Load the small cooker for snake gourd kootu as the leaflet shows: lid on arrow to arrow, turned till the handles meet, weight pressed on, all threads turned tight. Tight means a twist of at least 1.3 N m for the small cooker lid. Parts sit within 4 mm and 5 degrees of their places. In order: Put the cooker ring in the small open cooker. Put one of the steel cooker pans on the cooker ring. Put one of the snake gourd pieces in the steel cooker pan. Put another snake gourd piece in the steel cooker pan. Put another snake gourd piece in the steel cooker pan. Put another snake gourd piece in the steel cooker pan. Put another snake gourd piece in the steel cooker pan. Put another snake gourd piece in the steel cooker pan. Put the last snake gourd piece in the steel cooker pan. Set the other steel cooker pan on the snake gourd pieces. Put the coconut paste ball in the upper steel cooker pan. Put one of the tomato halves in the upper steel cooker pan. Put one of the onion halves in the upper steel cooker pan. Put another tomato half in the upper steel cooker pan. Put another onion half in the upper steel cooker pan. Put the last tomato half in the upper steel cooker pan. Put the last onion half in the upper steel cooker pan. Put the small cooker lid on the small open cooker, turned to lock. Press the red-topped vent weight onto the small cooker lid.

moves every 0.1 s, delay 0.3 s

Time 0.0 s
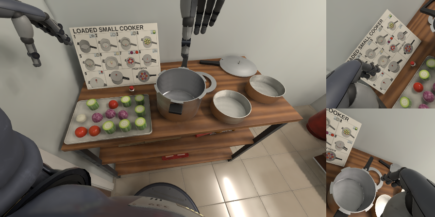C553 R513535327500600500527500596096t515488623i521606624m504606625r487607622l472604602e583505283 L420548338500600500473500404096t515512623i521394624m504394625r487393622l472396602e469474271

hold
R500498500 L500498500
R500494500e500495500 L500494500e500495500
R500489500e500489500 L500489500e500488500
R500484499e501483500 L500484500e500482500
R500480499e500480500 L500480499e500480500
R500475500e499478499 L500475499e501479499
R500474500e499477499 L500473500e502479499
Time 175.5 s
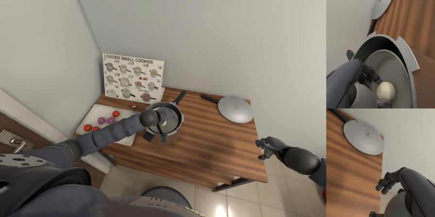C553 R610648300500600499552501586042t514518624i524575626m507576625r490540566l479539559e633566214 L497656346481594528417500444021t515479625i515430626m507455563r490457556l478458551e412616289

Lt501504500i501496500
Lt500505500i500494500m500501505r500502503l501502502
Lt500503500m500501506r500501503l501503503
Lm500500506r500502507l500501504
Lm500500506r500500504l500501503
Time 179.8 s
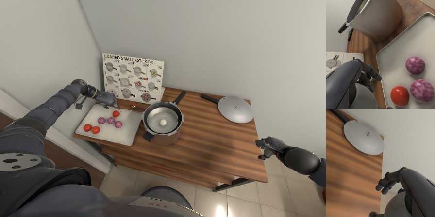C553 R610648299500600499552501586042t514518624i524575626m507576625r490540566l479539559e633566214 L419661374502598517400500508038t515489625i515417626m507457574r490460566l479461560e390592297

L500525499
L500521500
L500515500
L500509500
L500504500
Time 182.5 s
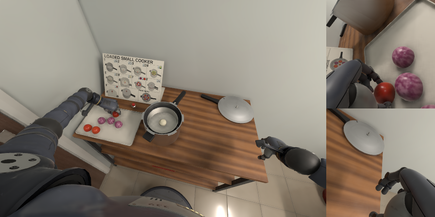C553 R610648300500600499552501586042t514518624i524575626m507576625r490540566l479539559e633566214 L419676374501599517400500508021t515479624i515428625m507457568r491460561l479460555e398598300

L500490500
L500479500i502511498m500499498r500499499l500499499
L500465500e479485492
Re501496501 L502454499e476480492
L507449498500501500500m500499500r500499499l500499499e478479493
L515449497500503499500e483481495
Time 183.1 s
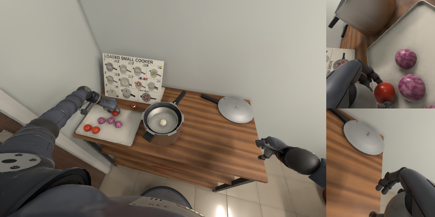C553 R610648299500600499552501586042t514518624i524575626m507576625r490540566l479539559e633566214 L419672374501599516400500508021t515479624i515428625m507456564r490459557l479459552e396596299

L524452496500504499500
L533460494500505500500
L542469491500506500500
L548480490499507499500
L552489489499508499500
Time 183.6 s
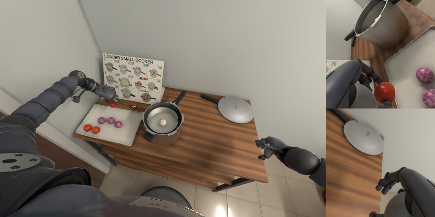C553 R610648300500600499552501586042t514518624i524575626m507576625r490540566l479539559e634565214 L425646373502599517401500512022t515479624i516428625m507455563r490458556l478458551e385586296

L554495489500508500500
L554498489500508500500
L554499489500508499500e522509516
L553499489500509499500
L553499489500509500500
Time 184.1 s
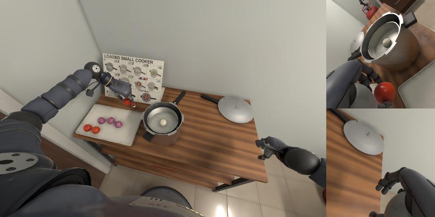C553 R610648299500600499552501586042t514518624i524575626m507576625r490540566l479539559e634565214 L451636367504599516403500525022t515479624i516428625m507455563r490458556l478458551e390588300

L554499489500508500500
L553499489500508499500
L551500489500508499500
L546500490500507500500
L538499492500505500500
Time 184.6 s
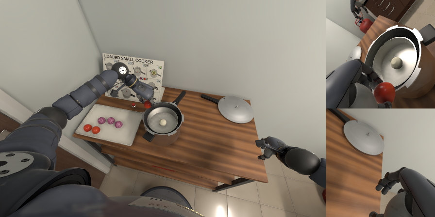C553 R610648299500600499552501586042t514518624i524575626m507576625r490540566l479539559e634565214 L480636361506599515408500539022t515479624i516428625m507455563r490458556l478458551e404593309

L528499494500504500500
L518499496
L509500497500501499500
hold
hold
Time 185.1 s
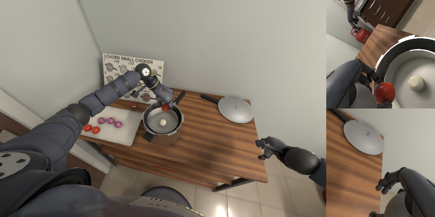C553 R610648299500600499552501586042t514518624i524575626m507576625r490540566l479539559e633565214 L502635356508599514413500550022t515479624i516428625m507455563r490458556l478458551e419596315

hold
hold
L500504500501501501500
L500511500
L500522500t502489498r499499500
